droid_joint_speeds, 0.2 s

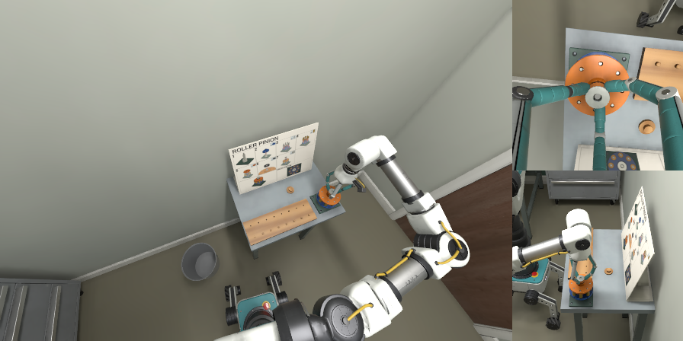R joints 95 82 -69 99 -88 107 124, 472 -450 915, -1 0 -100, 28 96 0, 24, tips 0 -18 198, 17 7 199, -14 12 199. Torso joints 218. Base. Camera 194 -28 1723, 50 -12 -86, -24 -97 -1

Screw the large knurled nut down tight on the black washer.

[0.01, 0.01, 0.01, 0.00, 0.01, 0.02, 0.00, 0.95, -0.005, -0.120, 0.045, 0.223, 0.012, 0.095, -0.137, 0.160, 0.090, 0.000, 0.000, 0.000, 0.00]
